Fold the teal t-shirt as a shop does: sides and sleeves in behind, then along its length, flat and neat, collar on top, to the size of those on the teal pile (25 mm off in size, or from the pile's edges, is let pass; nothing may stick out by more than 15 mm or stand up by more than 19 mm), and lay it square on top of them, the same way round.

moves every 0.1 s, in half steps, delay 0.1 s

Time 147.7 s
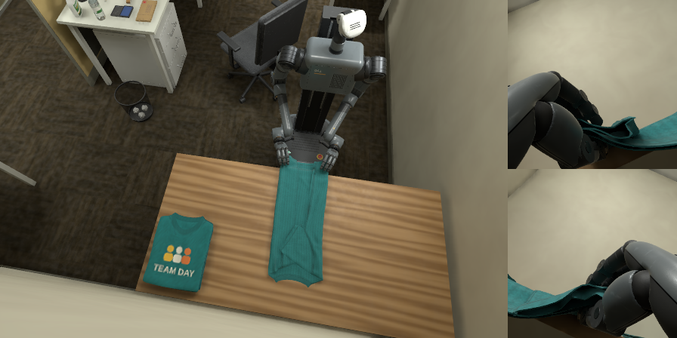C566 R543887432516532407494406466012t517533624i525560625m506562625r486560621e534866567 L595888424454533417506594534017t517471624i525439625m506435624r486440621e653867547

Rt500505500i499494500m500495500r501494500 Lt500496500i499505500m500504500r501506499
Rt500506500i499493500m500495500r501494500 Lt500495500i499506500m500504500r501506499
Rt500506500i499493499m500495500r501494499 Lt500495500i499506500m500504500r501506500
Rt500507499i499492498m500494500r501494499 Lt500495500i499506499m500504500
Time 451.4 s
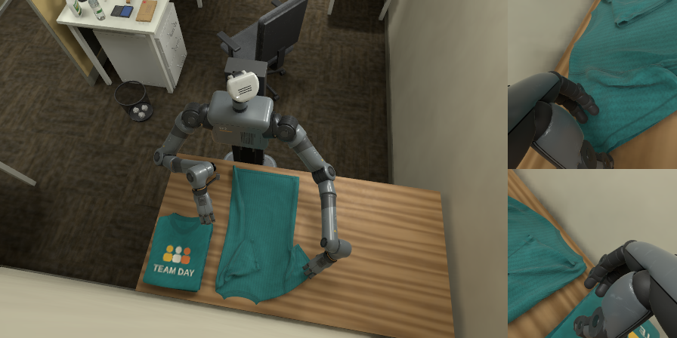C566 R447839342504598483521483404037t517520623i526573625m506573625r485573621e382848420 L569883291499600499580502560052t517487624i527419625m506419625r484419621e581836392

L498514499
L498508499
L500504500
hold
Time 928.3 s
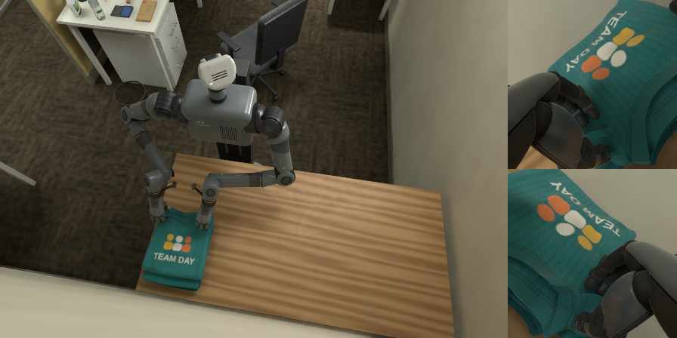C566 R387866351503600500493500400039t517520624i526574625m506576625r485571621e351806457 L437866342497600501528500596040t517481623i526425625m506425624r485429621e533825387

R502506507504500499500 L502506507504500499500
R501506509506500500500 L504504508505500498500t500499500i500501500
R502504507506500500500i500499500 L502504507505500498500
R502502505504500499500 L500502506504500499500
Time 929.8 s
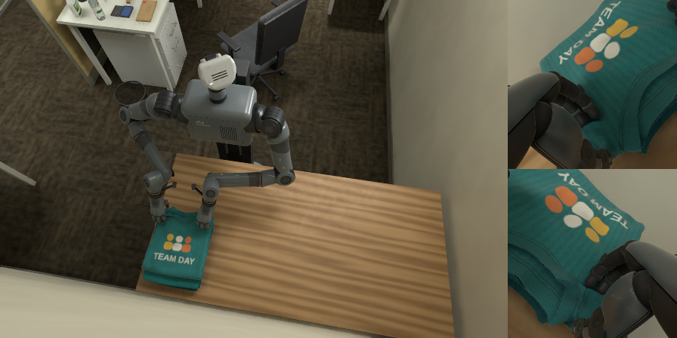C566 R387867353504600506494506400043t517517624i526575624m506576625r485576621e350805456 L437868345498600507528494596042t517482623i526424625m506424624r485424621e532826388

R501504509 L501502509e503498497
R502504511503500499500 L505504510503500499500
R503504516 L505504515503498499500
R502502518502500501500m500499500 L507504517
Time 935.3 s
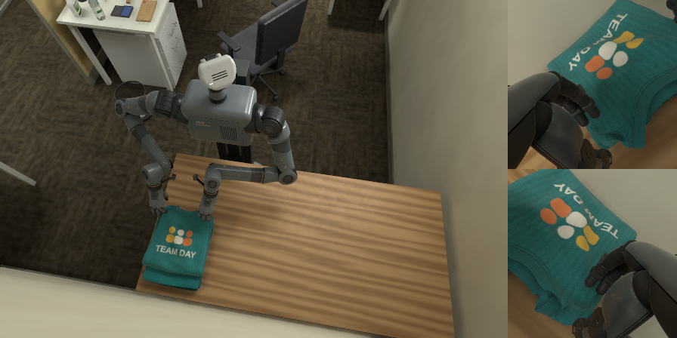C566 R388859360503600508494508401043t517517624i526575624m506576625r485576621e346798461 L440858353499600508529492595042t517482623i526424625m506425624r485424621e535826389

hold
R499500496t500504500i500497500m500496500r500497500 L499500496t500497500i500503500m500503500r500503500
R500500489498500499500t500505500i500496500m500495500r500495500 L497500490t500495500i500505500m500505500r500505500
R498502480496500499500t500505500i500496500m500495500 L492502480497498501500i500505500
R499504474496502499500t500505500i500496500m500495500r500495500 L490504473t500496500i500505500m500505500r500505500
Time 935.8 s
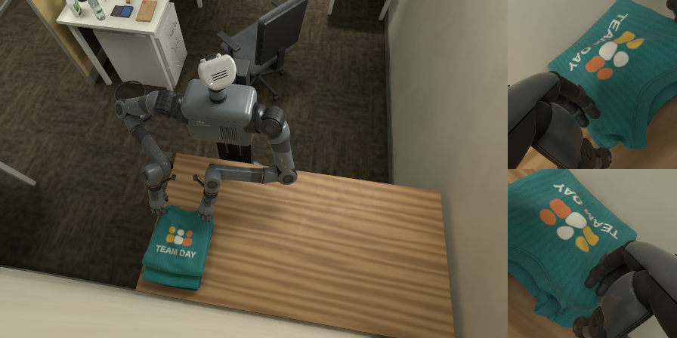C566 R388859359503600508494508400037t517520624i526573624m506573625r485573621e347798460 L440858352499600508529492595037t517480623i526427625m506427624r485426621e535825389

R500504470494502500500t499505500i500496500m500495500r500495500 L487508470497498503500t500496500i500505500m500505500r500504500
R501506468494500500500t499504500i500496500 L488510468495498502500r500504500
R501510468494500500500t500507498i500497499m500498499 L489512466493498502500t500499500i500501500m500499500
R501514468494500500500t500502500i500499500m500499500 L486516467493500502500t500495499i500503499m500501500
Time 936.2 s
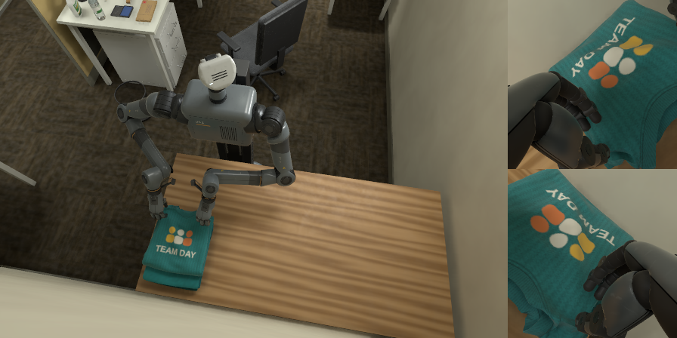C566 R388860353504600504494504400026t517525624i525568624m506567625r486567621e348802456 L438860345498600506528495596026t517475623i525433625m506433624r486432621e532825387

R501518473496500501500t501505499i500498500m500498500 L487520470495500502500t500499500i500501500m500501500
R502522477496500501500t501510497i500495499m500496499 L492522476t500497500i500502500m500501500
R500524483t501500500i500501500m500500499 L495526483497500501500t500491498i500505499m500503499e498496493
R500526494t499495501i500502501m500502500 L498528493t499500500i500499500m500500501
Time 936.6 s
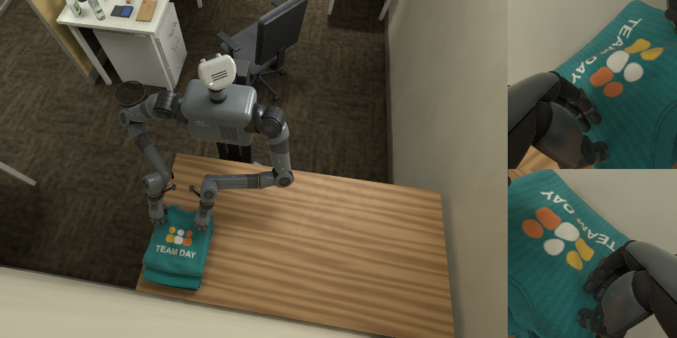C566 R388864346504600500494500400016t517532622i525565624m506565624r486567621e350807452 L435864339497600502527498596023t517473623i525435624m506434624r486433621e530825385

R499520497 L499524496t500503501m500499501
R501514498m500501501 L500516500t500505501m500499500
hold
R500502500
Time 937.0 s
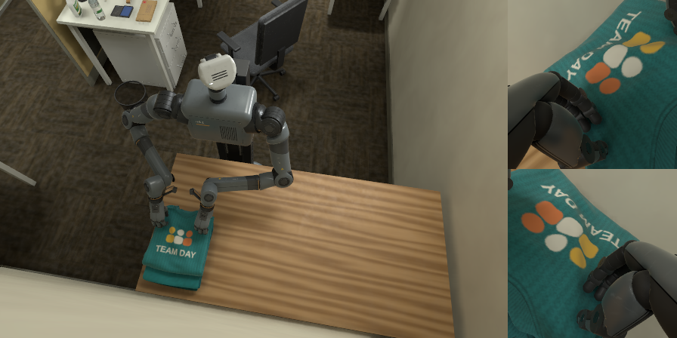C566 R388868345504600500494500400022t517528623i525567625m506567624r486567621e352809452 L435869337497600501527500596022t517472623i525434624m506434625r486433621e530825385

L500500500
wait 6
R500502500 L500502500
L500504500
R500502500
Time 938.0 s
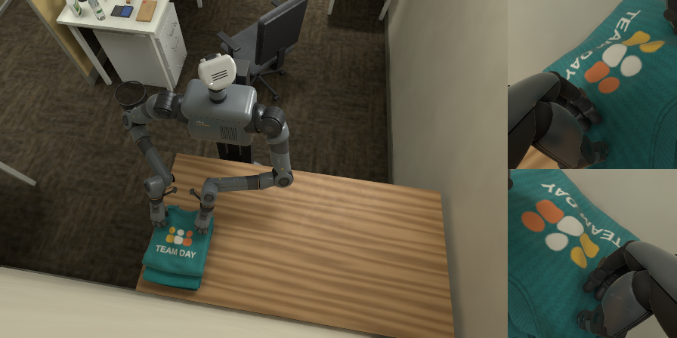C566 R388869345504600500494500400023t517528623i525567625m506566625r486567621e352809452 L435869337497600501527500596023t517473623i525434624m506434624r486433621e530825385

R500502500 L500504500
R500504500 L500504500
L500504500
R502502501 L500504500
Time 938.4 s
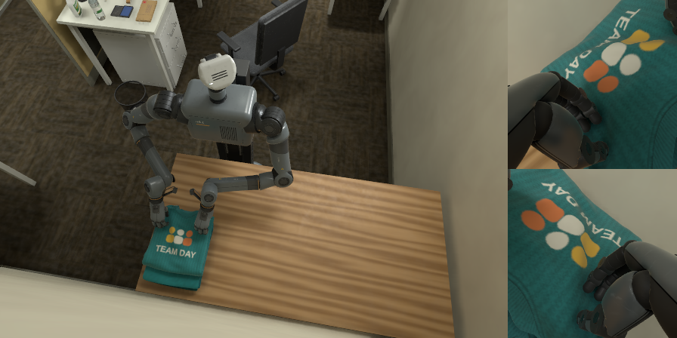C566 R388869345504600500494500400022t517528623i525567625m506566625r486567621e352809452 L435870337497600501527500596023t517473623i525434624m506434624r486433621e530825385

hold
R500502500t500499501 L500502500
L500504500
Rt500499500
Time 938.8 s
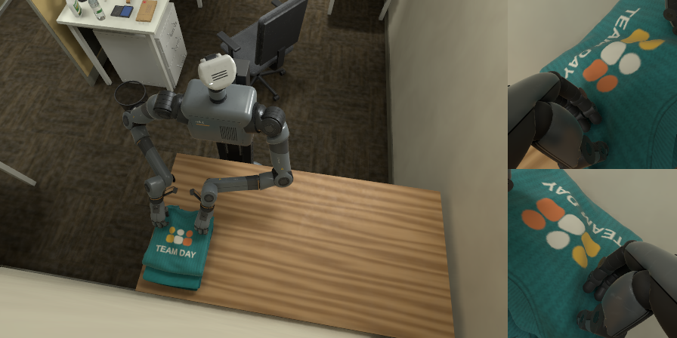C566 R388870345504600500494500400023t517528624i525567625m506566625r486567621e352809452 L435870337497600501527500596023t517473623i525434624m506434624r486433621e530825385

R500502500 L500502500
L500502500t500500501i500499501
L500504500
hold
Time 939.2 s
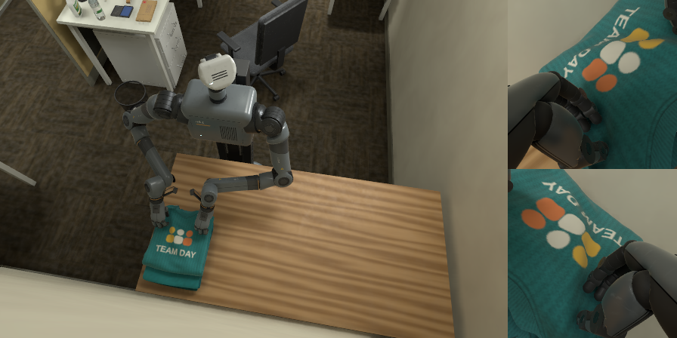C566 R388870345504600499494500400023t517527623i525567625m506566625r486567621e352809452 L435871337497600501527500596023t517473624i525433625m506434624r486433621e530825385

hold
Rt501499500 L500502500
hold
Li500499500m500499501
Lt499501500
Rt500499501 Lt499501499i500500499
Li500500499
Rt499499501
Lt500501500
hold
Rt500499500
Li500500501
Rt500499499
Lt500501501
hold
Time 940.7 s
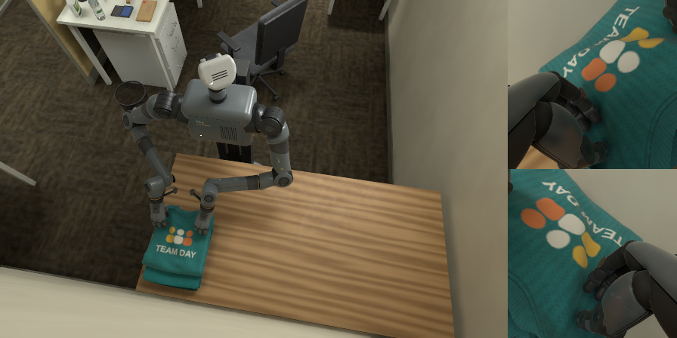C566 R388870345504600500494500400023t517527624i525567625m506566625r486567621e352809452 L435871337497600501527500596023t517473623i525434625m506433625r486433621e530825386

hold
Lm500500499
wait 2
Rt499500501
Lt500501500m500500501
hold
Li500499499
hold
Rt500499500
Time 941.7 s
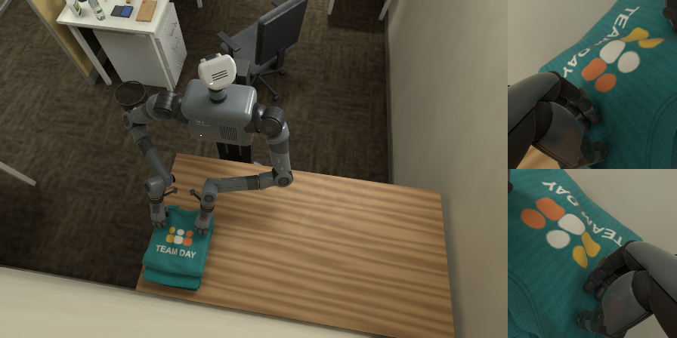C566 R388870345504600500494500400023t516527624i525567625m506566625r486567621e352809452 L435871337497600501527500596023t517473624i525434624m506434625r486433621e530825386

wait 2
Li500500501
Lm500499500
Lt500501500
Lt500501499
hold
Rt501499499
hold
Li500501500r500502500
Lt500497500i500504499m500501500r501506500
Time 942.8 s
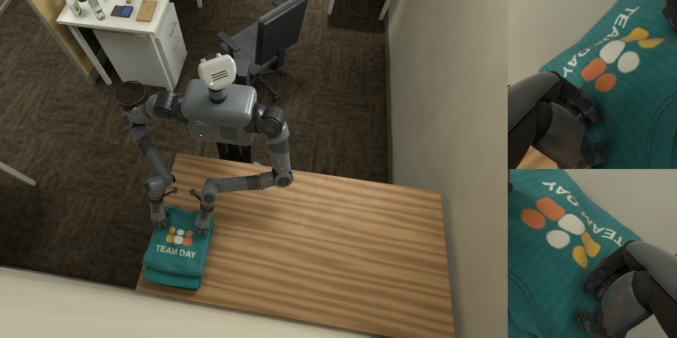C566 R388870345504600500494500400023t517527623i525567625m506566625r486567621e352809452 L435871337497600501527500596023t517473623i525434625m506433625r486433621e530825386

Lt501493499i500505499m500503499
Rt500500501 Lt501492499i500505499
Lt500495499r500502500
Rt499500501 Lt500499500i500501500m500501500r500502500
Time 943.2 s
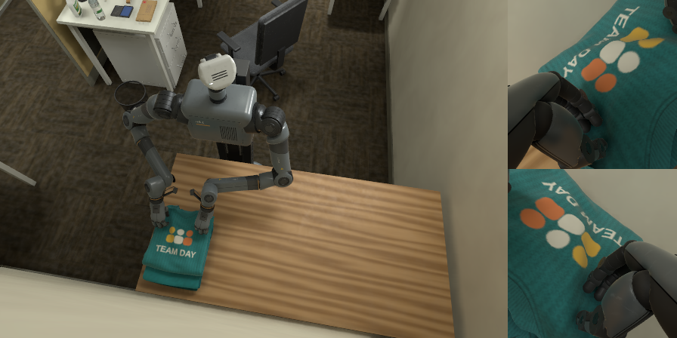C566 R388870345504600500494500400024t517527623i525567625m506566625r486567621e352809452 L435871337497600501527500596015t518468622i525438624m506436624r486439621e530825386

Lt500502500r500502500
Lt500503501r500502500
Li500499500
Rt500499500 Lt499502501
Lt499502501r500501500
Li500499501m500500501
hold
Lt500501500m500501500r500501500
Li500501500
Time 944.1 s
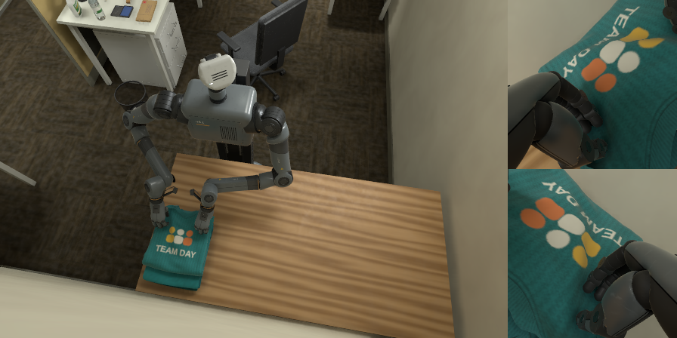C566 R388870345504600500494500400023t517527624i525567625m506566625r486567621e352809452 L435871337497600501527500596016t517470623i525438625m506437624r487443621e530825386

Lr500501500
Lm500501500
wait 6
Rt500499499
hold
hold
hold
hold
Rt500501500i500497499m500499499r500495500
R500502500t501505499i500495499m500498499r501494500
Rt501508499i500495499m500497499 L500502500
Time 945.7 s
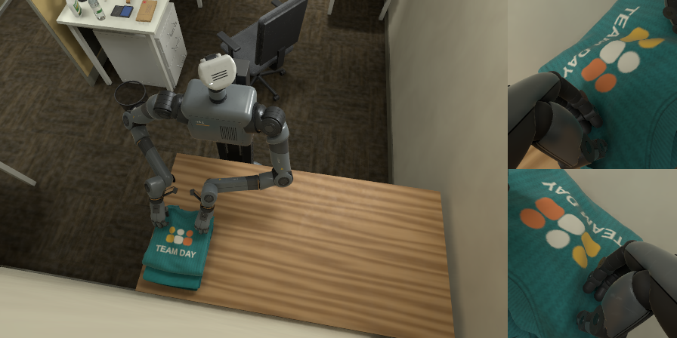C566 R388870345504600500494500400022t517527623i525565624m506566624r486564621e352809452 L435871337497600501527500596015t517470623i525439624m506437624r487443621e530825386

L500504500
Rt500503500r500498500
R501502498t500499500r500498500 L500504500
R499502496t499498501m500499501r500498500 L499504496
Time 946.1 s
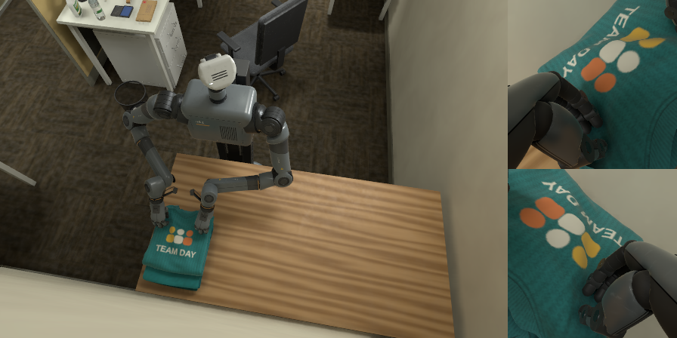C566 R388870345504600500494500400013t518534622i525561624m506563624r486560621e352809452 L435872337497600501528500596015t517470623i525439624m506437624r487443621e530825386

R498502493t499497501r500498500 L500502494
R498502493i500501501 L500502494
R498502493r500499500 L499502491
R498502493r500499500 L499502491
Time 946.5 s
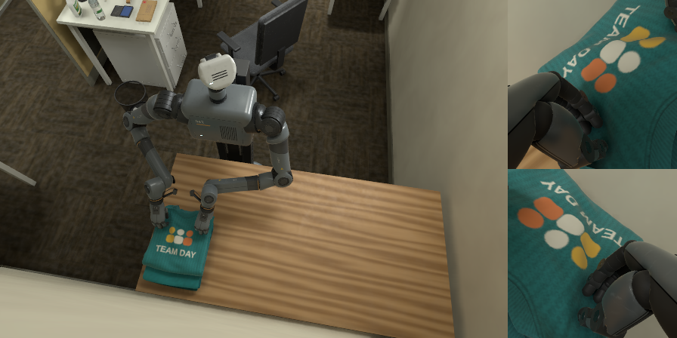C566 R388870344504600499494500400015t517531623i525561624m506562624r486558621e352810451 L434872336497600501527500596015t517471623i525440624m506439624r487443621e530825385

R501502492r500499500 L499504491
R501500492 L499502491
R499500491t500499500 L499502491
R496502492 L499502491t500499500
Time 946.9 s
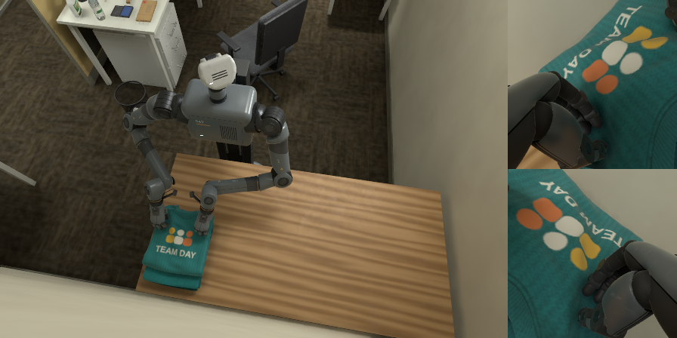C566 R388870343504600500494500400015t517531623i525562625m506562624r487557621e353810449 L434872335497600501527499596015t517471623i525440624m506439624r487443621e529825385

R498504493 L496502492
R498502493 L496502492
R499502491 L499502491
R497502490 L499502491
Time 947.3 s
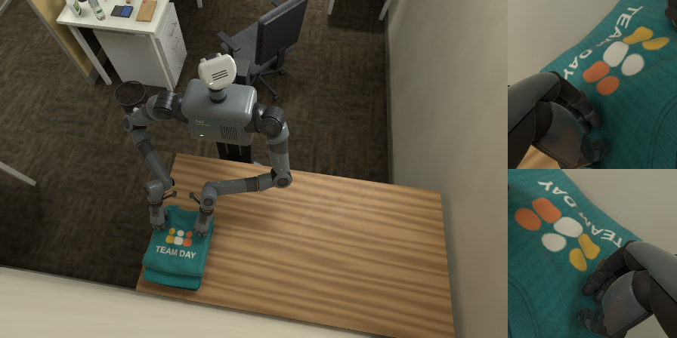C566 R387871341504600500494500400016t517529623i525562625m506562624r487557621e353811448 L434872333497600502527499596015t517471623i525440624m506439624r487443621e528825384

R499502491 L497504490
R499500491 L497502490
hold
R499502497 L499502496
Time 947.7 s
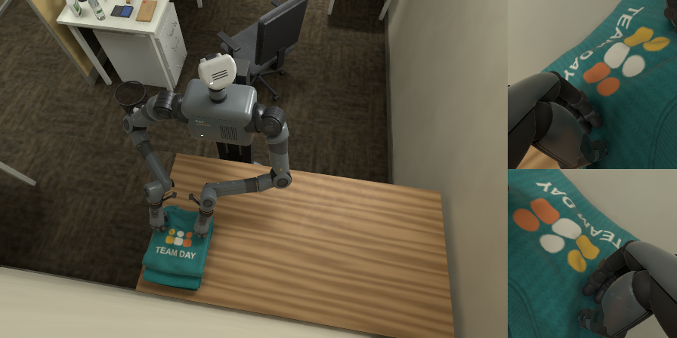C566 R387871340504600499494500400016t517529623i525562625m506562624r487557621e353811447 L434872332497600501527500596015t517471623i525441624m506439624r487443621e528824383

hold
hold
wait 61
R499504497 L501504498
R499504496 L499504496
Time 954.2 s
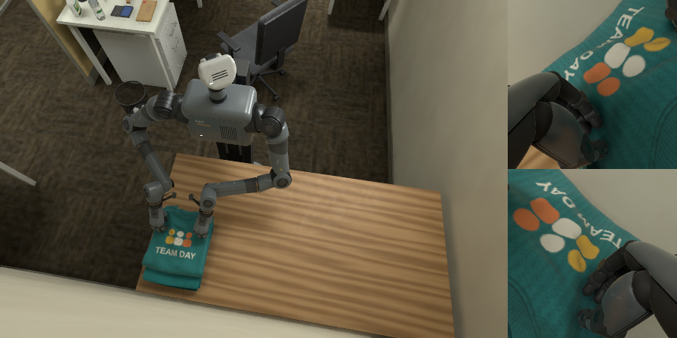C566 R387871339504600499494500400016t517529623i525562625m506562624r487557621e353811447 L434872332497600501527500596015t517471623i525441624m506439624r487443621e528824383

R498502493 L499502491
R499502491 L499502491
R500502489 L499504491
R499502491 L499504491
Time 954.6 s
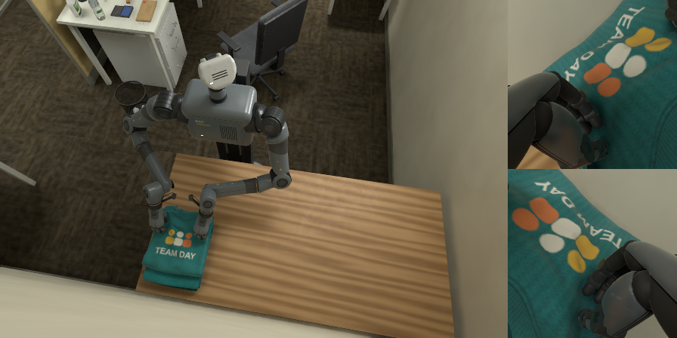C566 R387871338504600500494500400016t517529623i525562625m506561624r487556621e353811446 L433872331497600501528500596015t517471623i525441624m506439624r487443621e528824383

R499502491 L498502489
R499502491 L498502489
R499502491 L499504491
R499502491 L499502491
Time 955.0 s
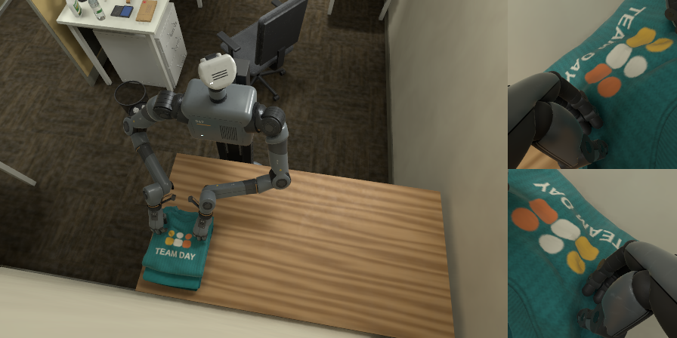C566 R387871337504600500494500400016t517529623i525562625m506561624r487557621e353812444 L433872329497600502527499596015t517471623i525441624m506439624r487443621e527824382

R499504491 L499502491
R499502491 L497504490
R499502491 L497504490
R497502490 L500502489
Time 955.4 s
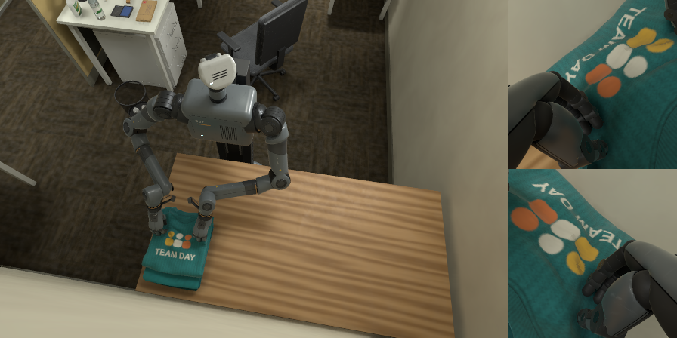C566 R386871335504600499494500400016t517529623i525562624m506561624r487557621e353812443 L433872328496600502527500596015t517471623i525441624m506439624r487444621e526824382

R498502493 L499502491
R498502493 L499504491
R499504491 L499504491
R499504491 L499502491
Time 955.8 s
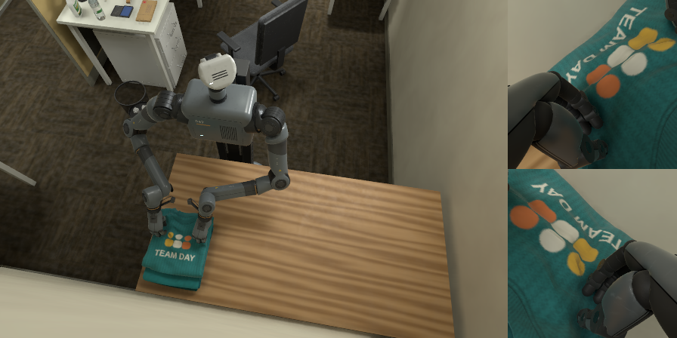C566 R386871334504600499494500400016t517529623i525562624m506561624r487557621e353812442 L433872326496600501527500596015t517471623i525441624m506439624r487444621e526823381

R498502493 L499502491
hold
hold
R499502497
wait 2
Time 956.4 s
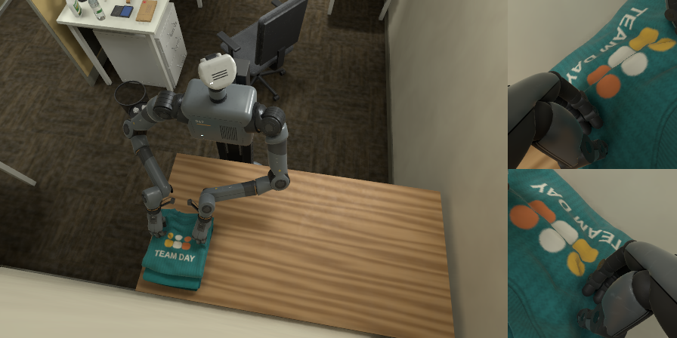C566 R386871333504600500494500400016t517529623i525561624m506561624r487556621e353812441 L433872325496600502527500596015t517471623i525441624m506439624r487444621e525823381

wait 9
R499496497t500499500i500501500r500501500 L499496497i500497501m500498501r500499500
R501488498502500501500t500496501i500505501m500506501r499507501 L501488498t500503500i501493501m500494501r499493501
R500474500t500493501i501509501m500510501r499509500 L500476500501500498500t500507500i501489501m500490501r499491500
R499462502504500499500t500493500i501510500m500510500r499513500 L501462503503500499500t500508500i501489500m500490500r499487500
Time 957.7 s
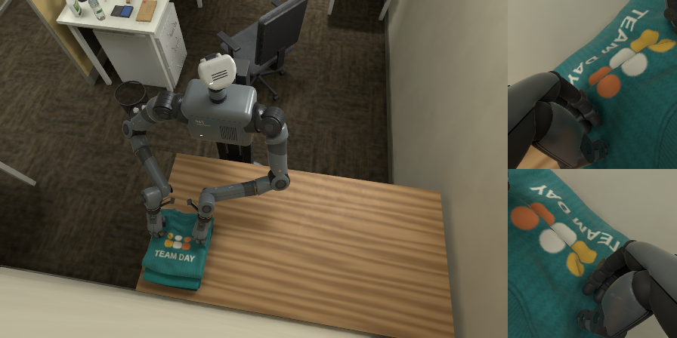C566 R386869333503600500494500400021t517527624i525564625m506564625r486561621e353812441 L433870325497600502527499596020t517473623i525436625m506436624r486440621e526823380

R498450506504498499500 L505448504503502499500
R494440506506496502500r499507500 L511440506503506497500m500497500r499493500
R488440509505494504500t500499500 L516438503502508494500
R483438507503490503500 L520438503502510494500e514482477
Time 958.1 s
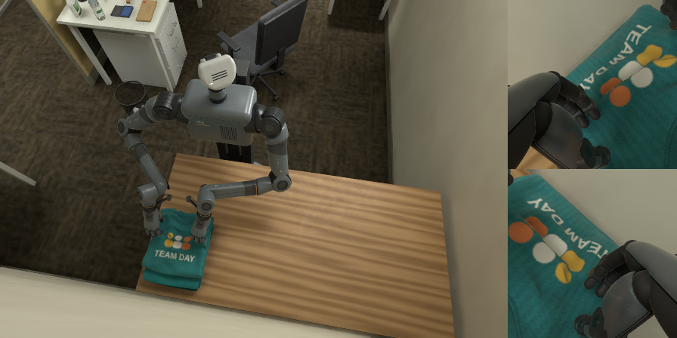C566 R385858334502600504495504400035t517521623i526573625m506572624r485572621e349808440 L434859326499600504530497595035t517479623i526427625m506427624r485428621e527822379

R481438506503490503500 L521438501502510494500
R483438507501490503500 L521440501501508496500
R483438507502492501500 L519438500501508498500
R483438507503494499500 L519438500500506500500
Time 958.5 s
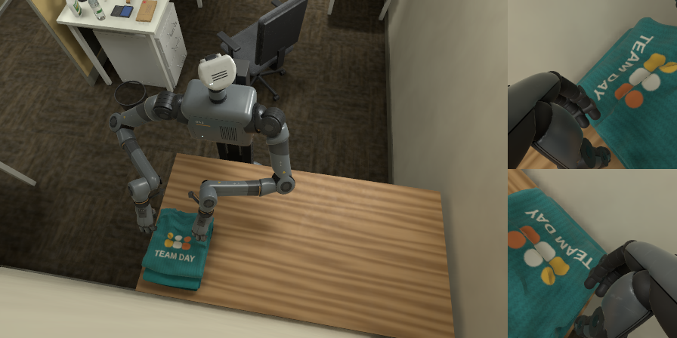C566 R381845336500600505503505400036t517521623i526573625m506573624r485573621e343799440 L439845327502600505536495593036t517480623i526427625m506427625r485427621e530819375

R483438505500494500500 L517438500500506500500
R485440505500494500500 L517440500501506498500
R486448504500496500500 L515448499501504498500
R489458502500496500500e489470502 L511456500500504500500e505486485
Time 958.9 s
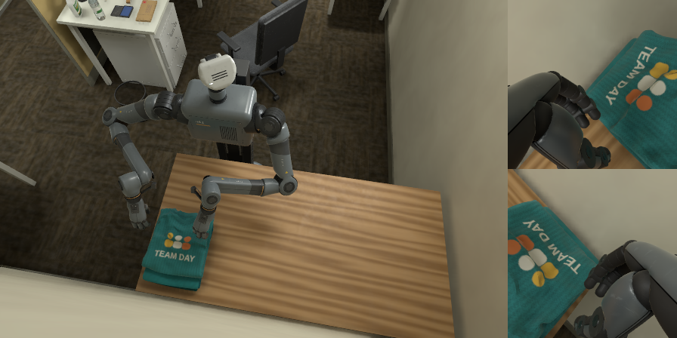C566 R377832337500600505507505400036t517521623i526573625m506573624r485573621e339791441 L442832327503600504540495591036t517480623i526427625m506427625r485427621e532816372

R493472502 L509470499
R496482501 L506482500
R498490499 L503492499
hold
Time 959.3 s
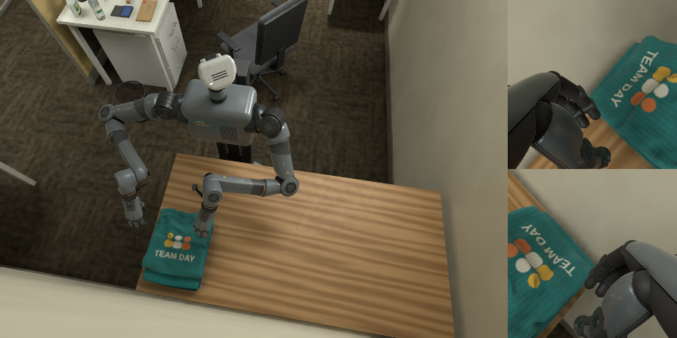C566 R376826337499600505509505401036t517521623i526573625m506573624r485573621e337787441 L444826327502600504542495591036t517480623i526427625m506427625r485427621e533814370

hold
hold
R501504503498500499500t500502500i500499500r500498500 L499502504t500498500i500501500r500502500
R502510505496500499500t501508499i500496499m500498500 L500508506497500501500t501492499i500505499m500502499
R505518510494500500500t500503500i500498500m500499500 L498514512494500504500t500497500i500502500m500501500
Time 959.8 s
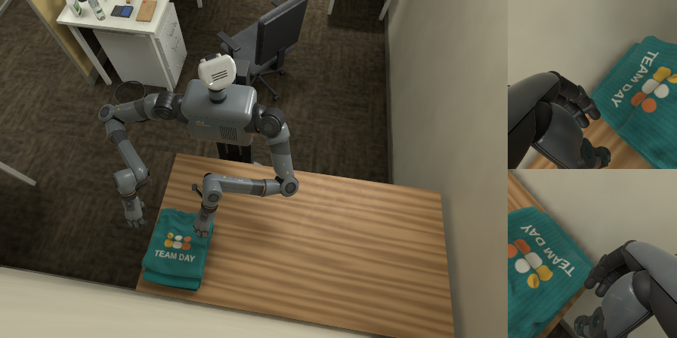C566 R376826337500600505509505400035t517521623i526573625m506573624r485573621e337787442 L444826327502600504542495591036t517479623i526427625m506427625r485428621e533814370

R506526513492500499500t500507499i500496500m500498500 L498522518492500506500t501492499i500504500m500503500
R509536518487500500500t500497500i500500501m500499500 L495530526487500506500t500502501i500499501m500501501
R509542522484500498500i500501500 L494534530485500507500i500499500
R510544525482500498500t500496501 L495536532485500507500
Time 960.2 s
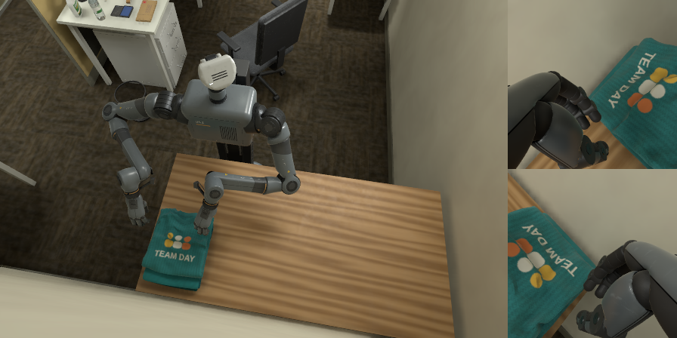C566 R377832340500600498509498400027t517527623i526569625m506571624r485571621e339790448 L443831330499600498542502591026t517473623i526431625m506430625r485429621e536816374

R512544526481500500500 L495538532484500509500
R514544526481500500500 L493538532482500509500
R515542524482500498500 L493536532482500509500
R514540526482500498500 L493536532484500509500
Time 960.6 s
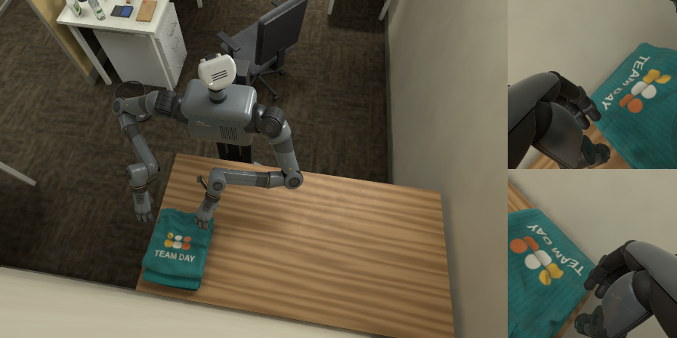C566 R380841344501599484509484402032t517523624i526571625m506570624r485571621e346797460 L441839336493599485541516590031t517476624i526429625m506429625r485429621e540820382

R513538528481500500500 L493534532484500509500
R513534528481500500500 L493532532482500509500
R515532529482500498500 L494532530482500509500
R518530528482500498500 L494532530482500509500e512504526
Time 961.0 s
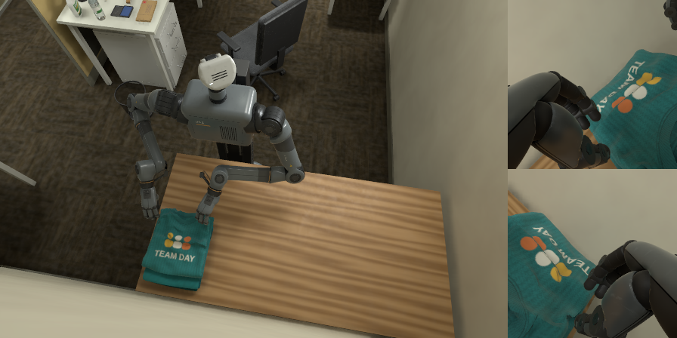C566 R383849350502595470508470405031t517523624i526571625m506570624r485571621e357804473 L440846343487595472540531586031t517476624i526429625m506429625r485429621e544823390

R517530529479500499500 L494532530483500507500
R517528529480500497500 L492530529485500507500
R517528529482500498500 L492530529484500509500
R517528529481500500500 L492532529482502509500
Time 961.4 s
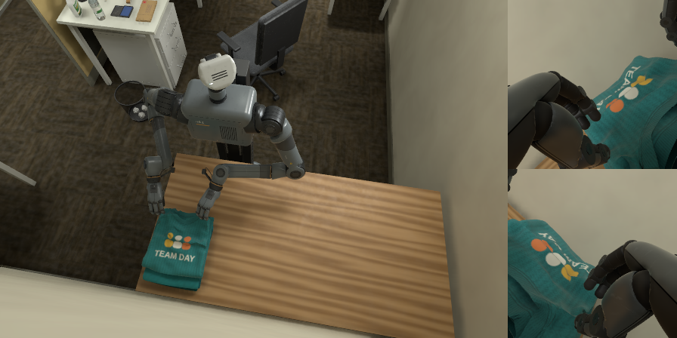C566 R386855356504590456508456410031t517523624i526571625m506570624r485571621e373808485 L438853349482590460538544582031t517476624i526429625m506429625r485429621e545824396

R517530529479500499500 L492532529482502509500
R518532528480500497500 L492534529484500509500
R516534527480500497500 L493536527484500509500
R516534527482500498500 L493536525482500509500
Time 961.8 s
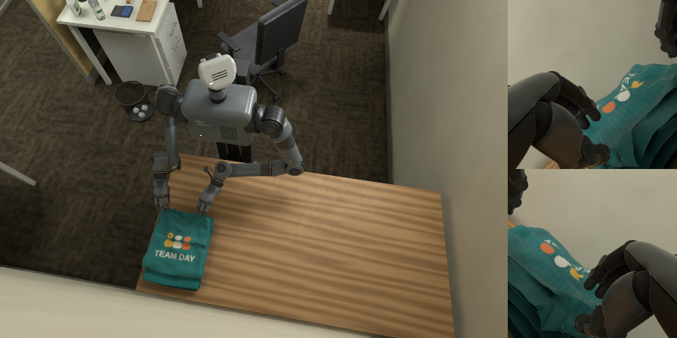C566 R390861361505582443507443418031t517523624i526571625m506570624r485571621e389810492 L436860355476582449535557575031t517476624i526429625m506429625r485429621e545826401

R515534524482500498500 L492536523483500507500
R512530519484500498500 L493532521487500506500
R509526516488500498500 L494526517490500505500
R507518511492500499500 L496518511492500504500
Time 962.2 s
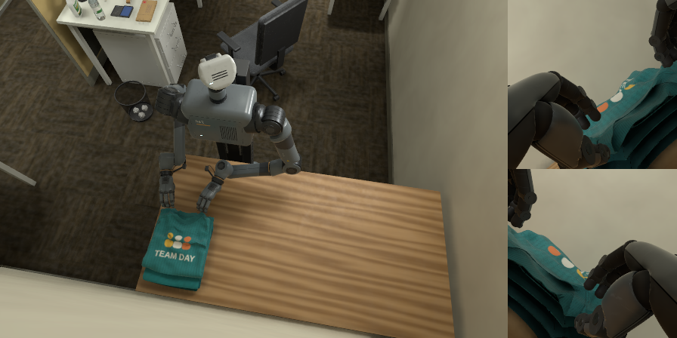C566 R393867366506574433507432427031t517523624i526571625m506570624r485571621e400811493 L434867359472574439532567567031t517476624i526429625m506429625r485429621e542828403

R504510506 L498510506497500503500
R503504503498500499500
L500502500500500500500
hold
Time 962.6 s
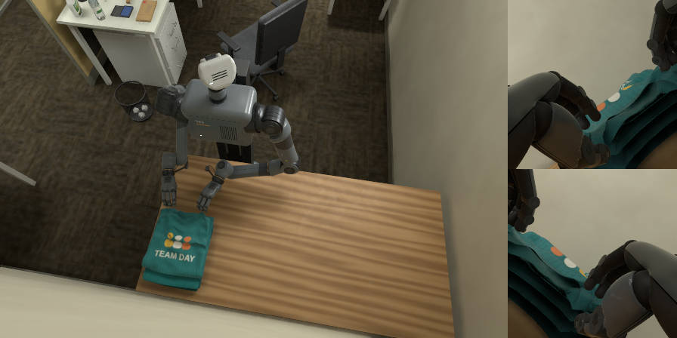C566 R394870368506571429506429430031t517523624i526571625m506570624r485571621e402812493 L434869361470571436530570564031t517476624i526429625m506429625r485429621e541828403

hold
hold
R501502498 L501502498
R501504496 L499506497
R502506494 L497508497
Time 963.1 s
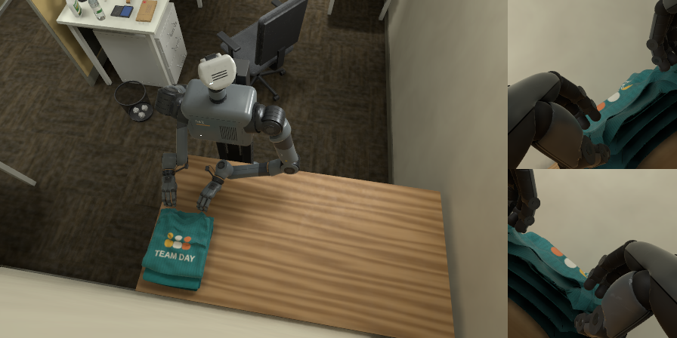C566 R394870368506571429506429430031t517523624i526571625m506570624r485571621e402812493 L434870361470571436530570564031t517476624i526429625m506429625r485429621e540828403

R503508492 L496508494
R503510492 L496508494
R503508492 L498510495
R503506491 L498508495
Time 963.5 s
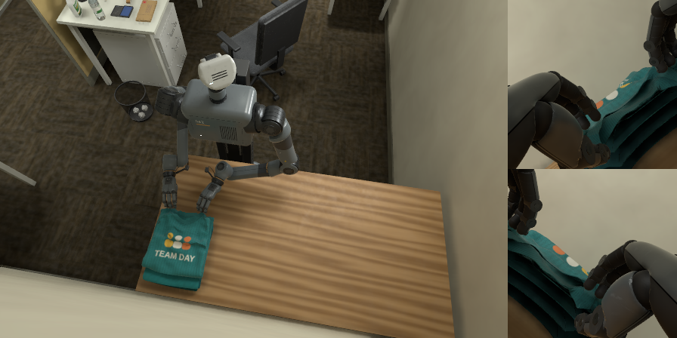C566 R395872366506571429506429430031t517523624i526571625m506570624r485571621e403813492 L433872360470571436530570564031t517476624i526429625m506429625r485429621e539829403

R503506491 L496508492
R503508492 L496508492
R501506492 L496506492e493500489
R501504490 L496504492
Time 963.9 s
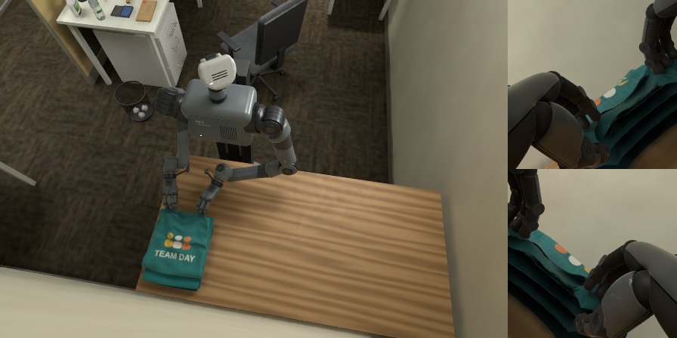C566 R396873364506571429506429430031t517523624i526571625m506570624r485571621e403815490 L432874358470571436530570564031t517476624i526429625m506429625r485429621e538829402

R501504490 L497504490
R501504490 L497504490
R501504490 L497504490
R502504488 L497504490
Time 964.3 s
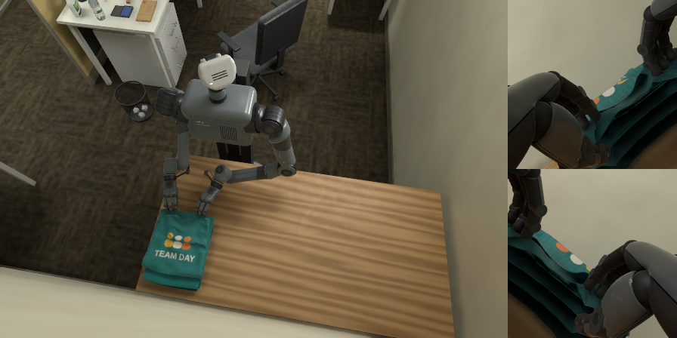C566 R396874362506571429506429430031t517523624i526571625m506570624r485571621e403816488 L431875356470571436530570564031t517476624i526429625m506429625r485429621e537829400

R501502490 L497502490
R501502492 L496500492
R500502494 L498500495
R499500497
